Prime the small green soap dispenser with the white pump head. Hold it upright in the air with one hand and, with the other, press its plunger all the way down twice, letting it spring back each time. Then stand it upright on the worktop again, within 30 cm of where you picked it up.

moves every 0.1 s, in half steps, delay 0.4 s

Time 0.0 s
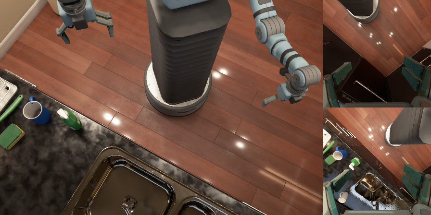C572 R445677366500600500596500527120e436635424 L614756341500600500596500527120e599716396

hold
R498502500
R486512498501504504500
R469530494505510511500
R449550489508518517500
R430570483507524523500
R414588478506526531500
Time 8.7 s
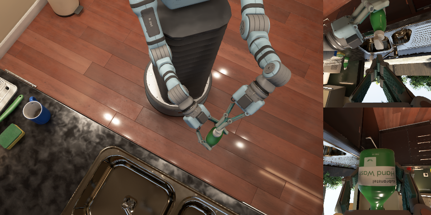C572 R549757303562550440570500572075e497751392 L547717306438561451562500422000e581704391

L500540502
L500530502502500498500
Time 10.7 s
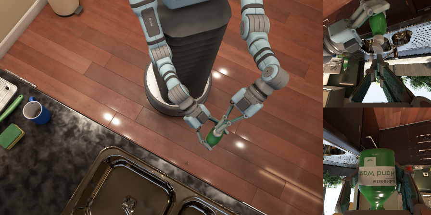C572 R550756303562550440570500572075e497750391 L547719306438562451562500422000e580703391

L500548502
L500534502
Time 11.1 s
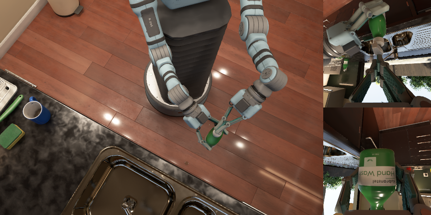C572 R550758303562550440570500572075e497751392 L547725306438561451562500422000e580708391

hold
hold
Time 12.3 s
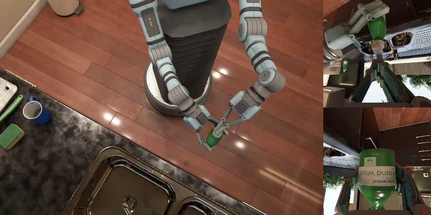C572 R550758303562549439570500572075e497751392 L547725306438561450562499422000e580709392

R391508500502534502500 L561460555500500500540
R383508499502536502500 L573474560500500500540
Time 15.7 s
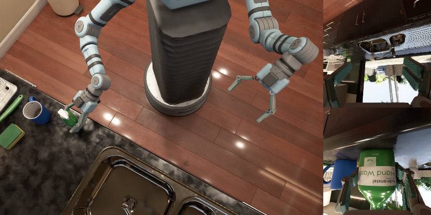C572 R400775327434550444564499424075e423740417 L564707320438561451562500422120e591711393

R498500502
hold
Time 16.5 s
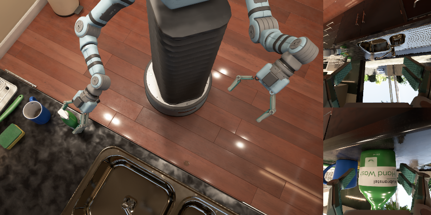C572 R400775327434550445564500423107e422740417 L564707320438562451562500422120e591711393

R569462560
R569460560
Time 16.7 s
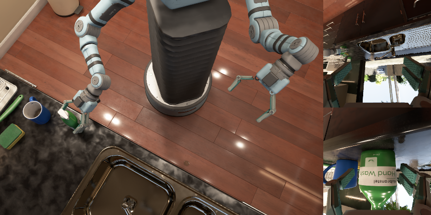C572 R402774329434551445564500423120e422739418 L564707320438562451562500422120e591711393

R567460559500502500500
R561462555
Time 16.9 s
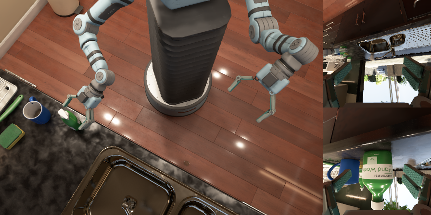C572 R408771334434550444565500424120e420738421 L564707320438562451562500422120e591711393

R554466550
R534478531
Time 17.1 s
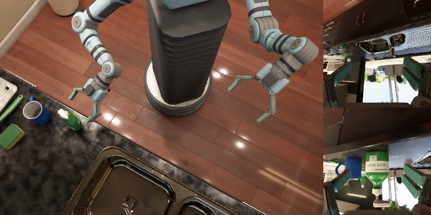C572 R416767340434550444565500424120e420738422 L564707320438562451562500422120e591711393

hold
hold
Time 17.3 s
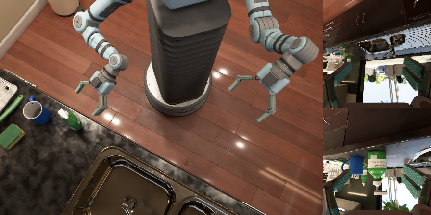C572 R422763346434550444565499424120e421741424 L564707320438562451562500422120e591711393

hold
hold
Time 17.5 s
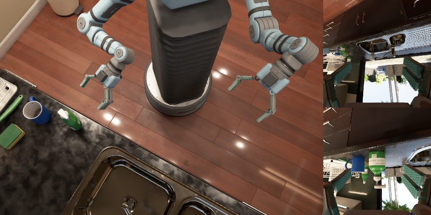C572 R427760350434550444565499424120e424744425 L564707320438562451562500422120e591711393

hold
hold
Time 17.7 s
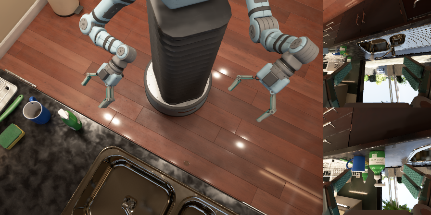C572 R427760350434550444564500423120e425745425 L564707320438561451562500422120e591711393

hold
hold
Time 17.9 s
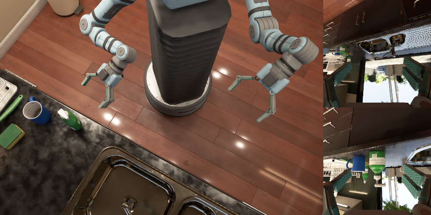C572 R427760350434550444564500423120e425745425 L564707320438562451562500422120e591711393

hold
hold
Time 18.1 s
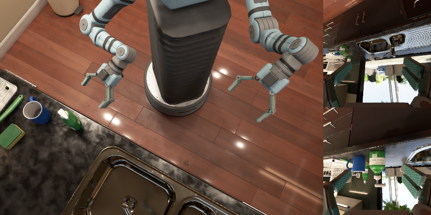C572 R427760350434550444564500423120e425745425 L564707320438562451562500422120e591711393

hold
hold
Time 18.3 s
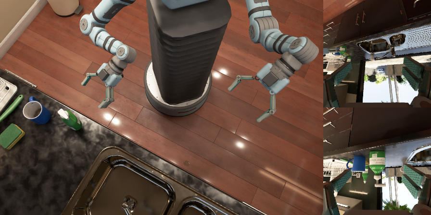C572 R427760350434550444564500423120e425745425 L564707320438561451562500422120e591711393

hold
hold
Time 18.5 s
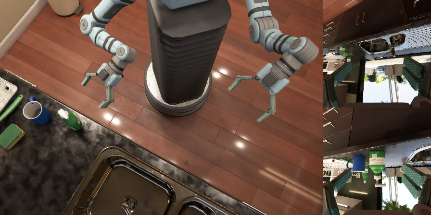C572 R427760350434550444564500423120e425745425 L564707320438562451562500422120e591711393

hold
hold
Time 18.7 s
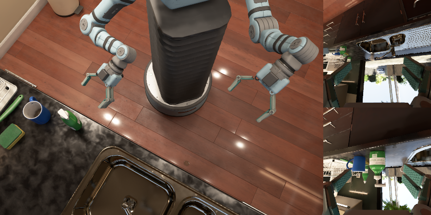C572 R427760350434550444564500423120e425745425 L564707320438562451562500422120e591711393

hold
hold
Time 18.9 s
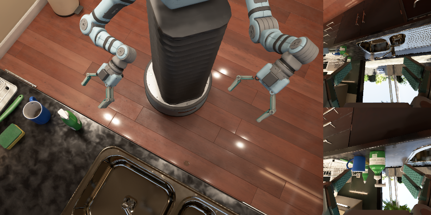C572 R427760350434550444564500423120e425745425 L564707320438561451562500422120e591711393

done
